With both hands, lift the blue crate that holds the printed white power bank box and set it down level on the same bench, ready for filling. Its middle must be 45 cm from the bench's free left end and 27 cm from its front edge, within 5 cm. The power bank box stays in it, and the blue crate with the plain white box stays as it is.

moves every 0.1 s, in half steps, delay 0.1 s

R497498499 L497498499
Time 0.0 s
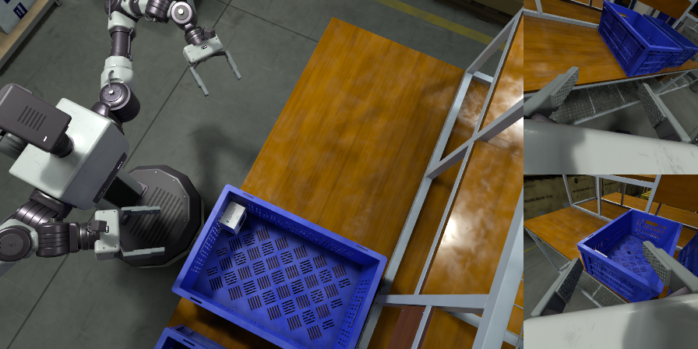C572 R432736291594532513523471407104e320706240 L465760404548534419416490446104e379767485

R497494499 L497494499
R497484499e500486500 L497484499e500486500
R496470500e500468500 L497470499e498470501
R496456500e500458500 L497456499e500458500
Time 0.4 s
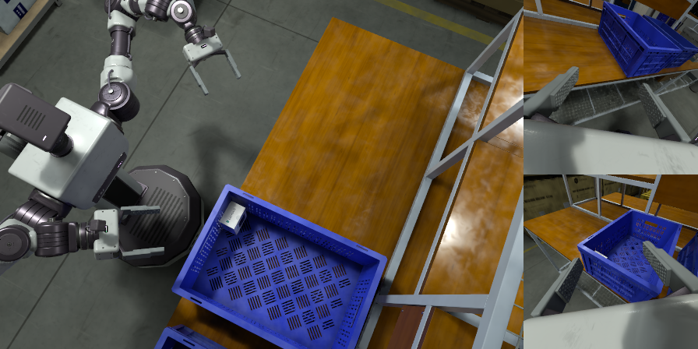C572 R432733291594532513523471407104e320705240 L465758404548534419416490446104e379766485

R496448500e498458501 L496446500e503454501
R497448499e498458501 L496448500e503456501
R497456499e500458500 L497454499e500458500
R497462499e500460500 L497460499e500460500
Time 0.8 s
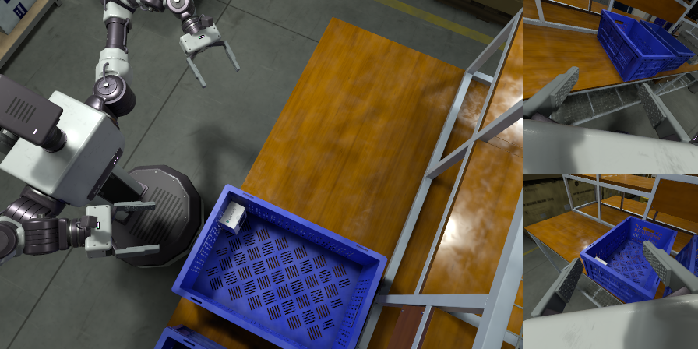C572 R432722291594532513523471407104e319696240 L465747404548534419416490446104e379756485

R497462499e500460500 L497460499e500460500
R497458499e500460500 L497458499e500460500
R496458500e500460500 L497458499e500460500
R496460500e500460500 L497460499e500462500
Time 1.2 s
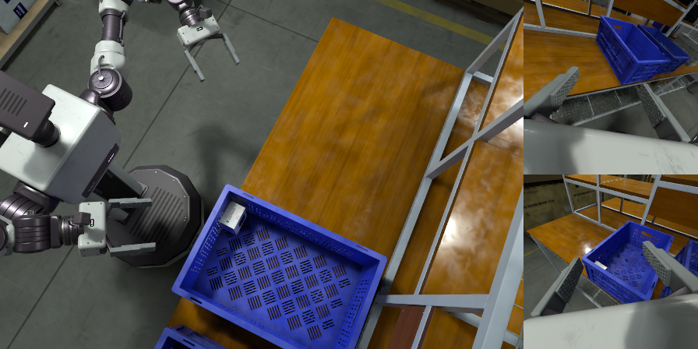C572 R432714291594532513523471407104e319687240 L465738404548534419416490446104e380747485

R497460499e500460500 L497460499e500462500
R497464499e502462499 L497464499e497462499
R496476500e503464497 L497474499e494468501
hold
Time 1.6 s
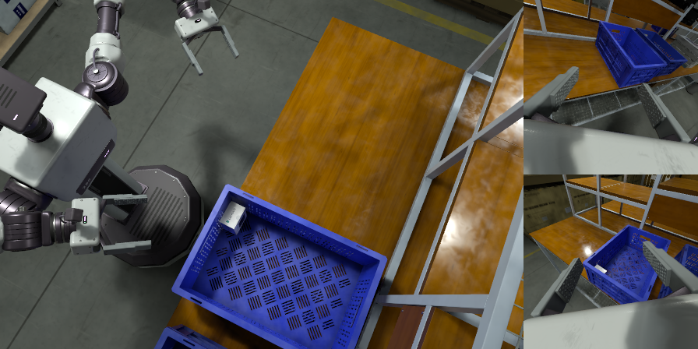C572 R432707291594532513523471407104e320679240 L465731404548534419416490446104e379738485

R497498497
hold
hold
hold
R498506496501496502460 L504502483502498499460
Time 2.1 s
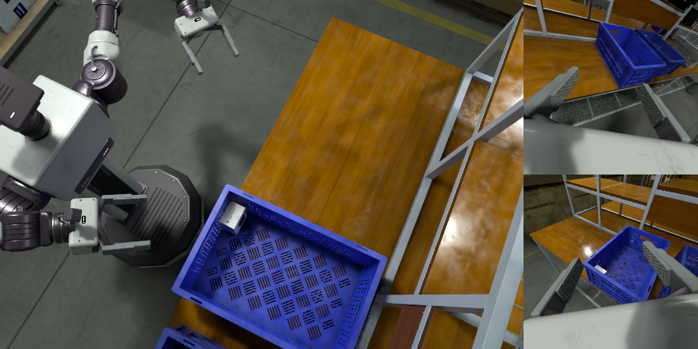C572 R432706291594532513523471407104e320676240 L465730404548534419416490446104e379736485

R501516493502492504500e511530469 L515506463503494501500
R506528482502486506500e516552452 L530510437506492504500
R509536475501482508500e517568443 L541514417506490504500
R507542471502480510500e514574446 L547518406506486504500
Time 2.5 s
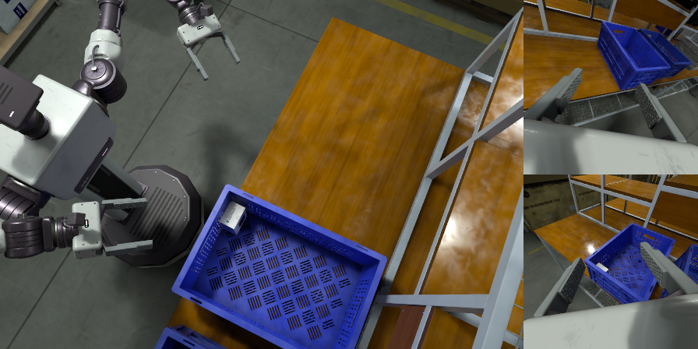C572 R433709290592534519529472408091e322683234 L469732397550537422418490443088e387734485

R506542473502480510500e508568457 L546518404508486503500
R504540474502478510500 L542516406509486505500
R504540474502478510500 L543516408507486506500
R503540472502480510500 L545516407506486504500e689514382
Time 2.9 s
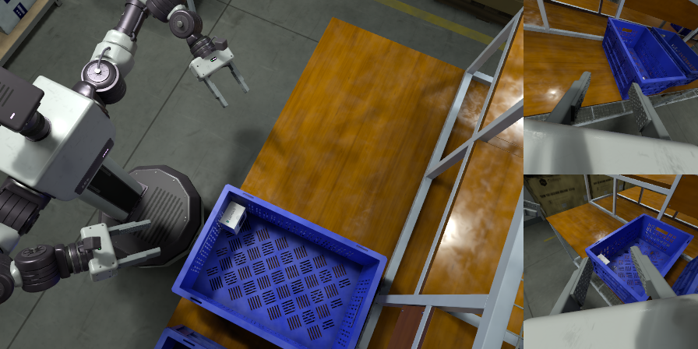C572 R435718284585541533545476414064e324697224 L480736376556543429424491435064e418731478

R503540472500480511500 L544514405508486503500e659490373
R502540473500478511500 L542512404510486502500e623460371
R500540474502480510500 L541512407510484502500e593446377
R500540474502480510500 L541514408508484503500e570444383
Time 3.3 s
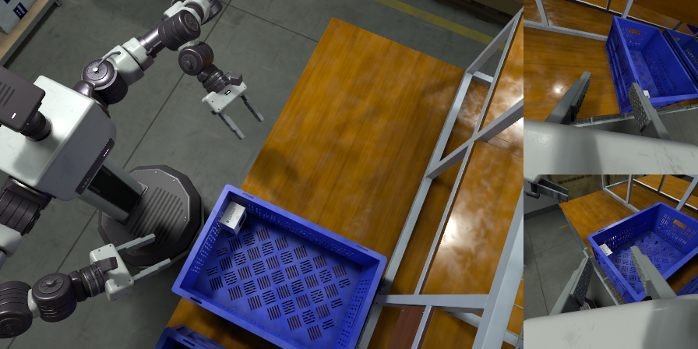C572 R437728278575547546560481422064e325705221 L490740355561549437431492428064e452729452

R502540475502478510500 L543516408508486503500e552440387
R505542476502480510500 L546518409509486505500e538440390
R506544478502480510500 L547520411509486505500e525438391
R507544480500480511500 L547520412508486503500e515440392
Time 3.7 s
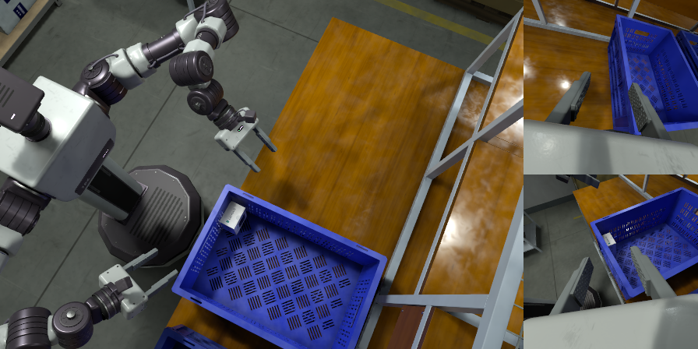C572 R437736273565551557571487431064e328708219 L498743337565553445438494421064e465716428

R506542482499480509500 L548520414508486503500e506442393
R506542489502480510500 L550522418506486504500e499446390
R508544494502480510500 L552522423506486504500e495464391
R508540503499482509500 L549524438506488504500e498490403
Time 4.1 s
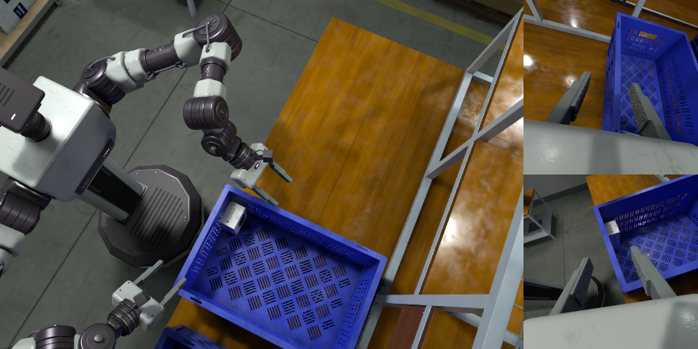C572 R439747268549555568583494445064e337708218 L510749314568560457448497415064e466703404

R509532511501486506500 L544524451505490502500
R507520517500490504500 L535520470503492501500
R502510514500494504500 L523514488
R498502512499496503500 L512506502500498500500
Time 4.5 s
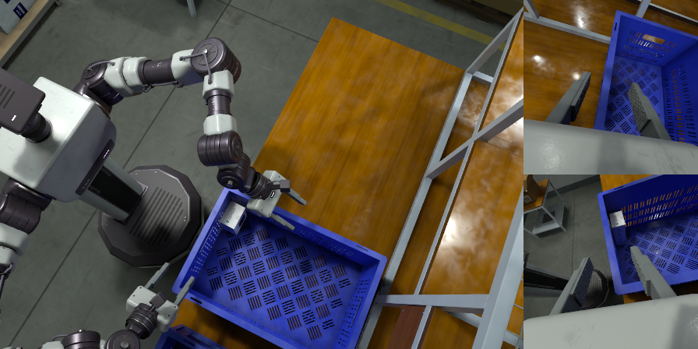C572 R442755268538557573589499455064e345708219 L519755301569563465455500411064e466703386

L502500506500498500500
hold
hold
hold
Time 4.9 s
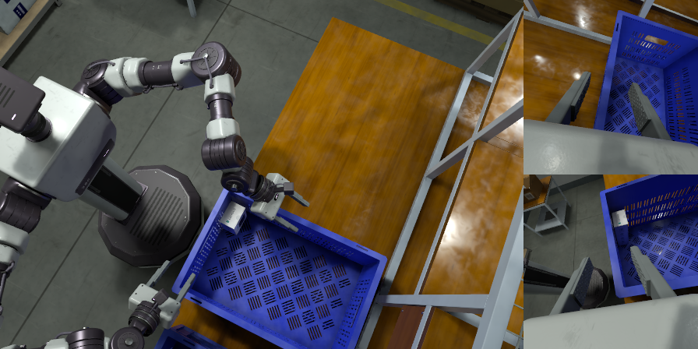C572 R442755270536557574590500456064e347708219 L521756301570563466456500410064e466704385

R499498503
R498496505 L499498507
hold
L498496505
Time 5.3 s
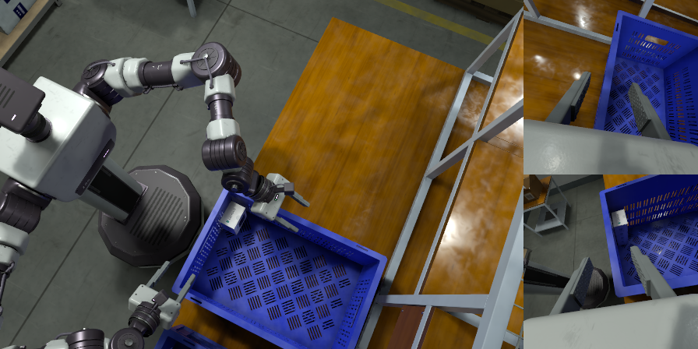C572 R442755269536557574590500456064e347708219 L521756301570563466456500410064e466704385

hold
hold
hold
R501512506 L503512501
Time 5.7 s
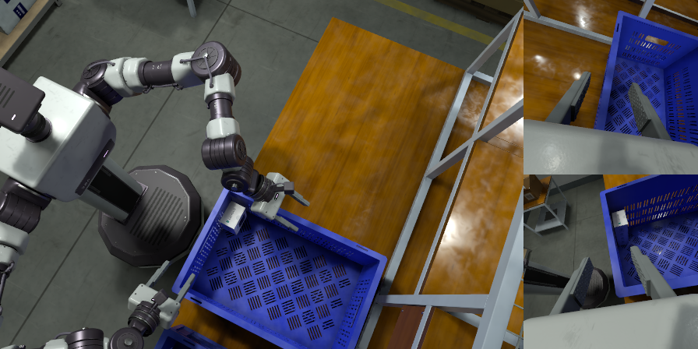C572 R441755270536557574590500456064e347708219 L521755301570563466456500410064e466704385

R502526510 L506528499
R505542513 L510544498
R506550515500502500490 L514552496500500500490
R506550515 L511550495
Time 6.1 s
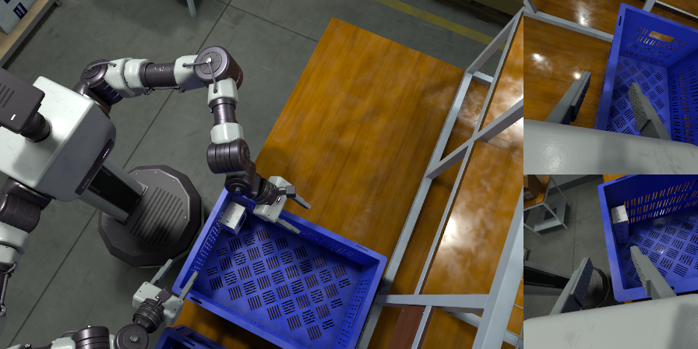C572 R442762271536557574590500456063e348710219 L523763300570563466456500410064e467707385

R505544511500500500482 L507544497499500498481
R499532509 L504532500
R499520507 L501522502
R498508505 L500508504498500501500
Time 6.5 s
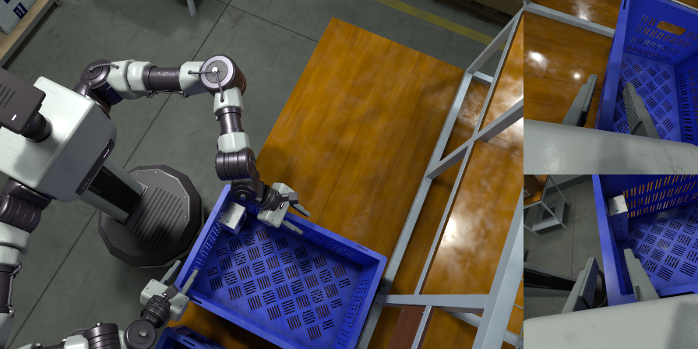C572 R444771273536557574590500456043e351714218 L525772299570563466456501410044e469714383

hold
L497498503
R499498503500500500460 L496498502500500500460
R499500503500500500460 L498498501500500500460
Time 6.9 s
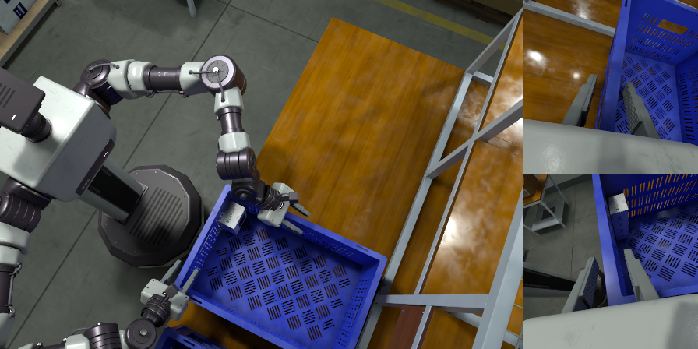C572 R443772273536557574590500456043e351715218 L525773299570563466456500410044e469715384

R499500503500500500460 L499498503500500500460
R499498503500500500465 L497498503500500500463
hold
L499498503
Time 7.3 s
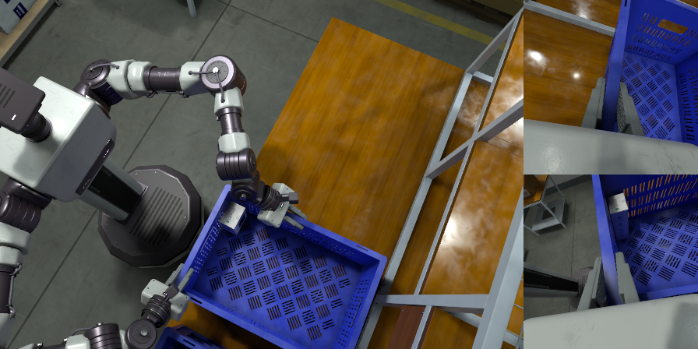C572 R443772273536557574590501456016e351715218 L525773299570563466456500410016e469714384

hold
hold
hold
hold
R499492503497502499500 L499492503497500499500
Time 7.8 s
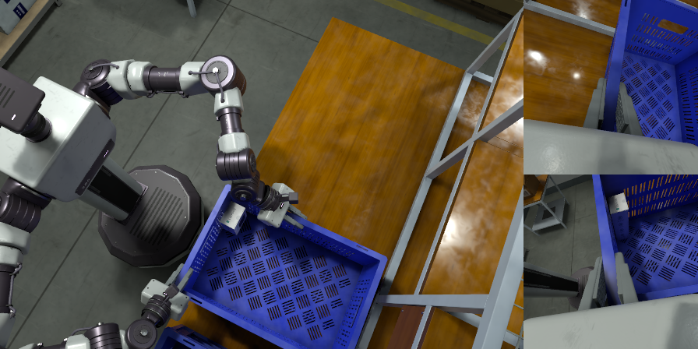C572 R443772273536557574590500456016e351715218 L525773299570563466456500410016e469714383

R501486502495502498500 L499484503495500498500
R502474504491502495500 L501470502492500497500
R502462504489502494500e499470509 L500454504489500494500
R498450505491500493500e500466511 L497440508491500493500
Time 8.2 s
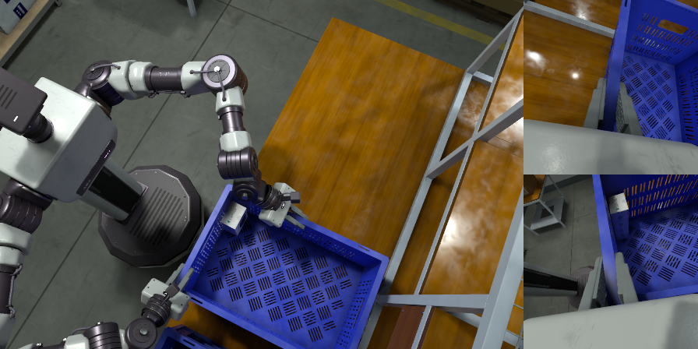C572 R445769273537559572590499456016e351714218 L526770299570562464456498410017e469714385

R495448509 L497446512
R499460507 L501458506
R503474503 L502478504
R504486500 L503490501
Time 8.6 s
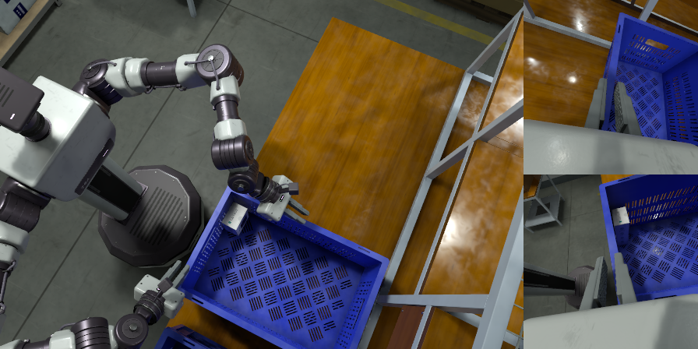C572 R444759274538560570590495456010e350708220 L525759300571559462456496410011e468709387

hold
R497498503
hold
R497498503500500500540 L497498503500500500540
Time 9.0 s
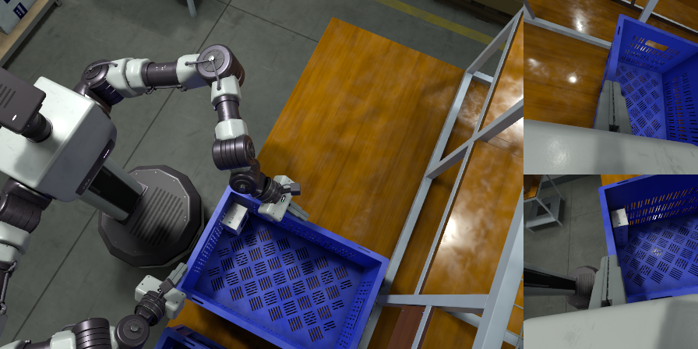C572 R445758274538560571590495456000e350707220 L526758300571559462456496410000e468709387

R499498503500500500540 L499498503500500500540
R501498502500500500540 L499500503500500500540
R501498502500500500540 L499500503500500500540
R499498503500500500540 L497498503500500500540
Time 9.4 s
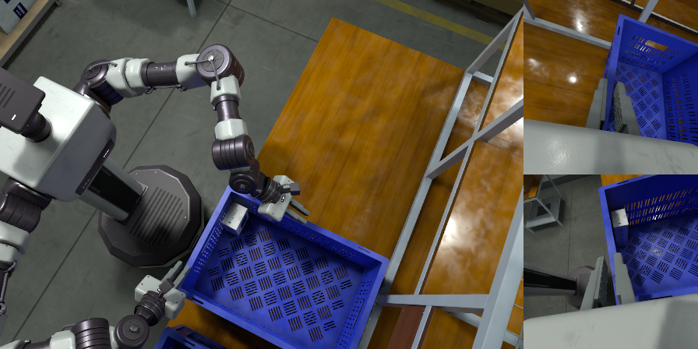C572 R445758274538560571590495456017e350707220 L526759300571559462456496410018e468709387

R497498503500500500540 L497498503500500500540
R497498503500500500533 L497498503500500500533
hold
L499498503
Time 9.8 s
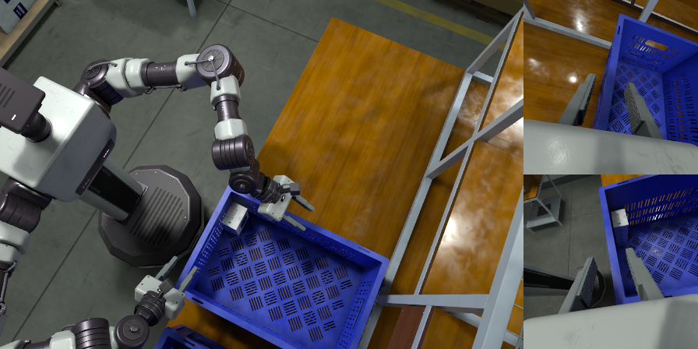C572 R445758274538560571590496456053e350707220 L526758300571560463456497410053e468709387

hold
R499504503 L499502503
R499514503 L498512501
R499526503503500501500 L497524499503500501500
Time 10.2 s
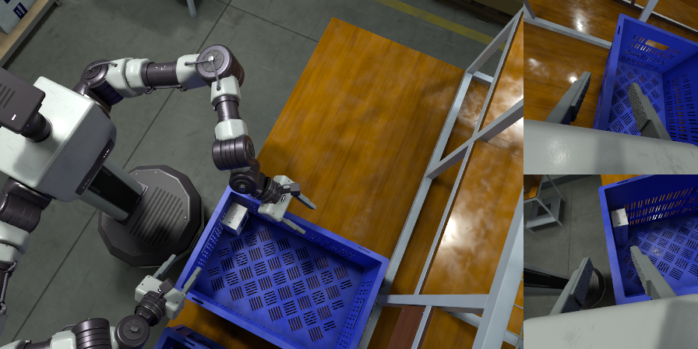C572 R445759274538560571590496456064e350707220 L526759300571560463456497410064e468709387

R501536502505500502500 L498536496505500502500
R501542502505502502490 L498542496505500502490
R499542503503502503500 L499542498503502503500
R498534505503500501480 L499534503503502501480
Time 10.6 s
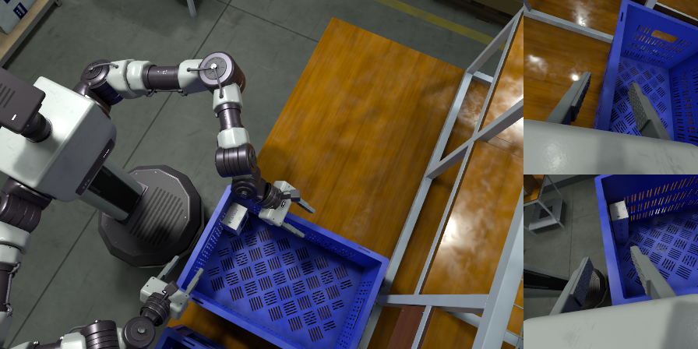C572 R445767274537558572589499455062e351711219 L526767298570562464456499410061e469712384

R500522504503500501500 L498522505503500501500
R499514503 L497512503
L497506503
hold
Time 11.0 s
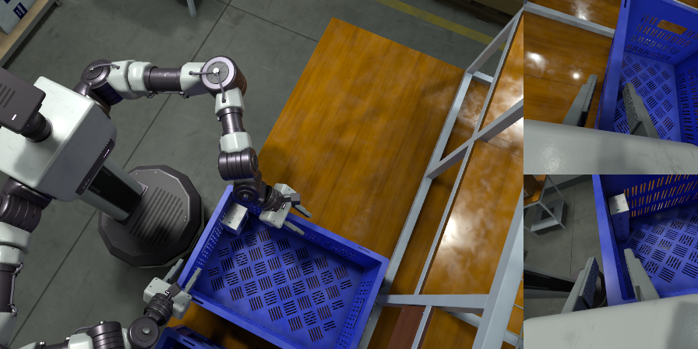C572 R445772274537557573589500455044e353715218 L526772298569563465455500411043e469715383

hold
R497498503500500500460 L499498503500500500460
R497498503500500500460 L499498503500500500460
R499498503500500500460 L499498503500500500460
R499498503500500500463 L497498503500500500466
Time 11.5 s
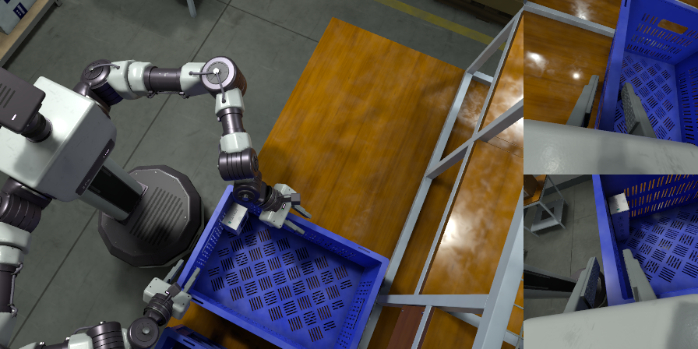C572 R445772274537557573589500455036e353715218 L526772298569563465455500411034e469715383

hold
hold
hold
hold
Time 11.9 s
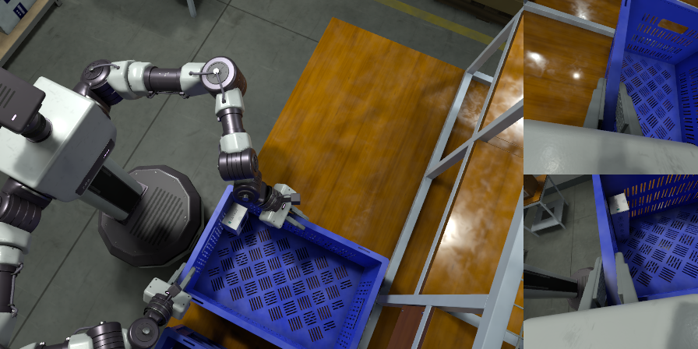C572 R445772274536557574589500455016e353715218 L526772299569563465455500410016e469715383

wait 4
L496496502
hold
hold
R500492504497500499500 L496490502497500499500
R500486504495500498500 L496482502495500498500
R502474504491500495500 L499468503491500495500
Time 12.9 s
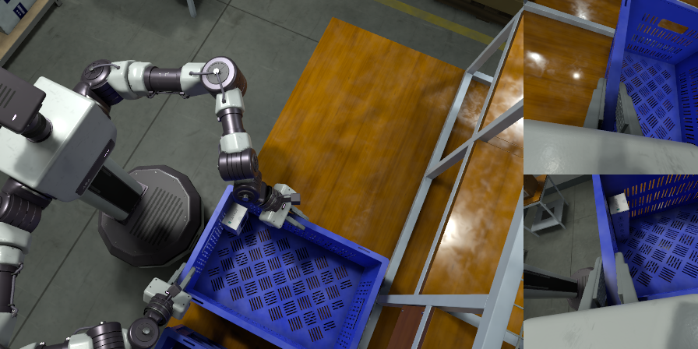C572 R445772274536557574589500455016e352715218 L526772299569563465455500410016e469715383

R502462504489500494500 L499452503489500494500
R499450507489500494500 L496440506491500493500
R498444510 L495438509
R499452507 L494442507
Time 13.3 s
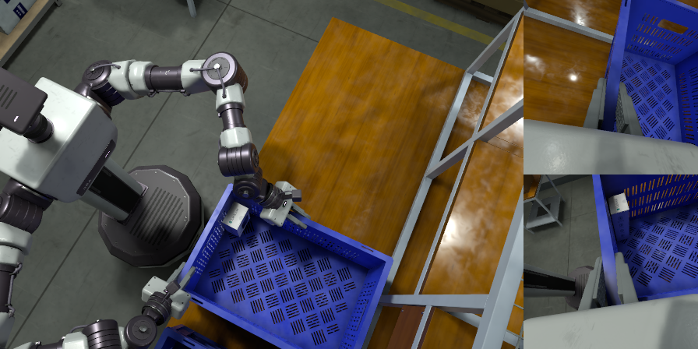C572 R446767274537559571589497455016e351711219 L527767298570561463455497411016e469713386

R502468504 L495458504
R501484502 L496476502
R501492502
L494490502
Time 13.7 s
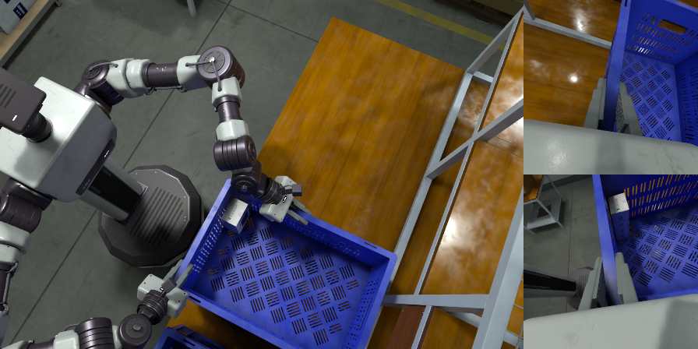C572 R446759275538559571590496456016e351708220 L527759299571560463455497410016e468709386

hold
R498496505 L493490505
R502494514497500499500 L497490514
R509492527498500501500e526486511 L505488526497500499500
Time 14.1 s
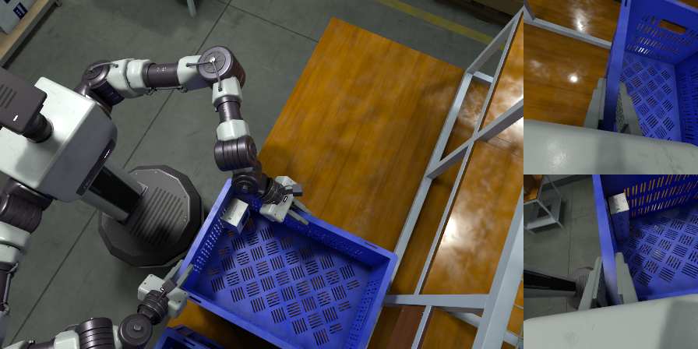C572 R446759275538559571590496456016e351708220 L527758299571560463455497410016e468709386

R521492545498500501500 L518488547500500500500
R533492562498500501500 L526488567e504502550
R542494578498498501500 L534490585497498499500e503504564
R546490587 L540488594497498499500e501508569
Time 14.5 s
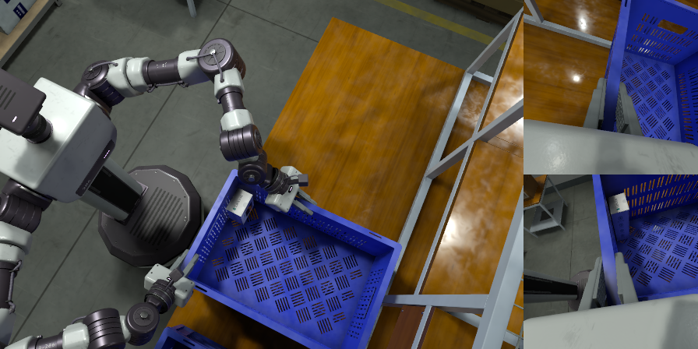C572 R450758283537558573590498456016e357707222 L531758308570562465456499410016e468709394

R548492593497498499500 L542490597497498499500
R548494593 L541490600
R548496593 L542490597
R547494591497498499500 L541490596497498499500
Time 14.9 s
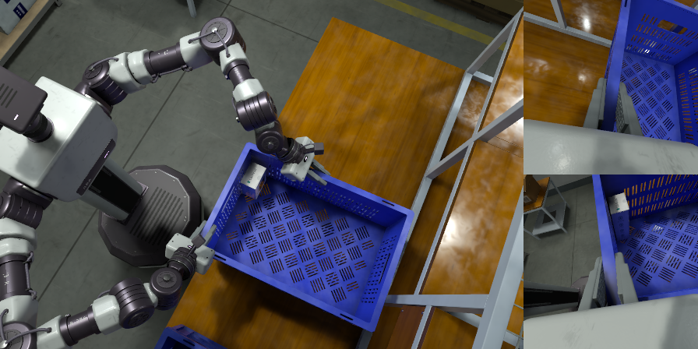C572 R462758303535558574591499458016e373706228 L542758329571562466458499409016e468711411

R547494589 L541490596
R547496589497498497500e578492565 L540488594497498497500
R547496589e576494570 L540488594497498497500
R547494589e573496575 L540488594
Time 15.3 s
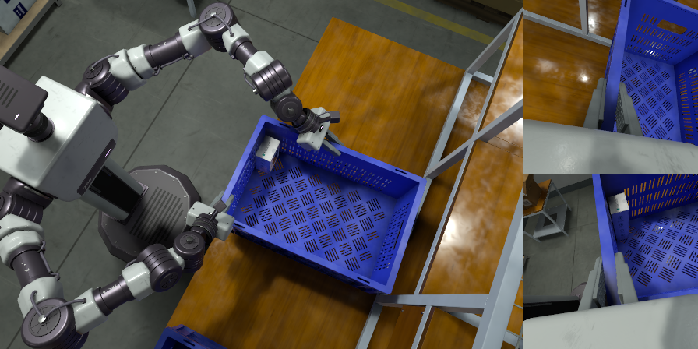C572 R472758320534558574591500459016e390705240 L552758348571563467459499409016e465714424

R546494587497498497500 L540488594497498497500
R546496587 L539488592
R546496587 L539488592497498497500
R546494587497500497500 L539490592
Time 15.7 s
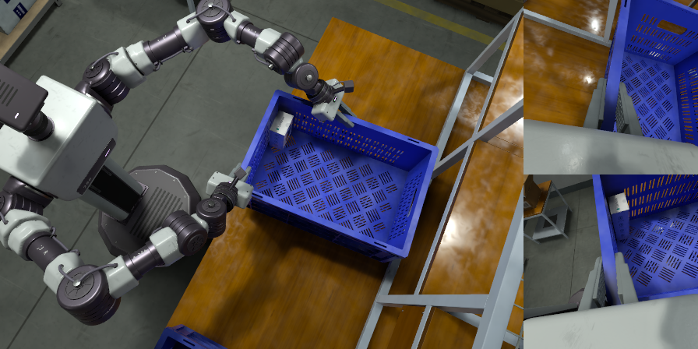C572 R485758343532558575592499461016e404706255 L564758372572562469461499408016e463717432

R546496587 L539490592497498499500
R546498587496500495500 L539490592
R544500583 L538492588498498496500
R543504580494500496500 L536498585497498499500
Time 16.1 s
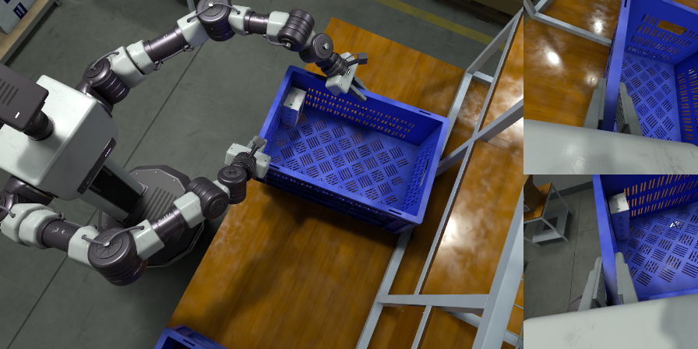C572 R496758363531558575593499462016e416708275 L575758394572562470462499408016e463718433

R536512569 L531508574
R530524555 L525516559499498498500e534524422
R516534532496500495500 L509526537e524532449
R504538514 L497530519e517536473
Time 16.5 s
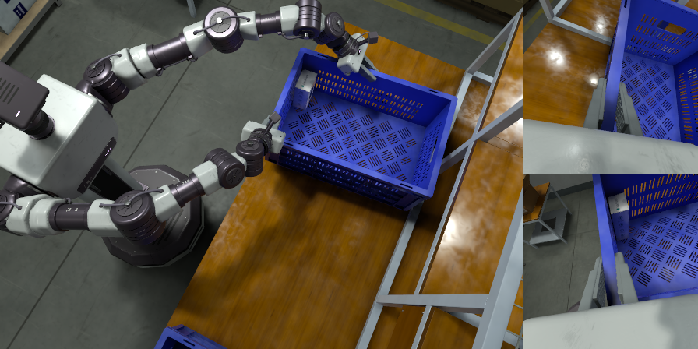C572 R505761378531559575593499463016e422715296 L584761409572562469463498407016e467721423

R494530501 L489526505e509530485
R491522495 L483518501e507524491
R489514494497500497500 L483510501500498500500e504518490
R489512494497500499500 L482508499501498502500
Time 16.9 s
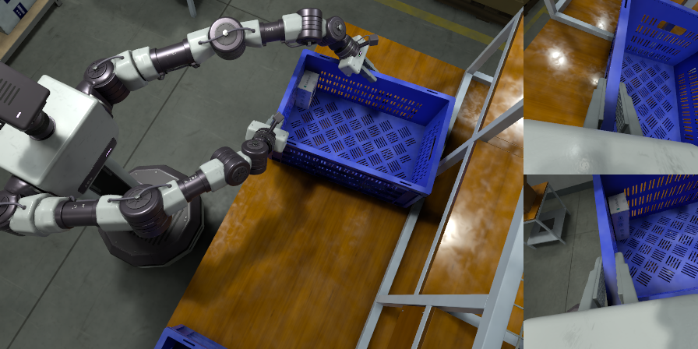C572 R507770382531558575593499463016e423720299 L586769413573562470463499407016e469725421

R491510493 L484506498
R492508492 L484504498
hold
R491500495
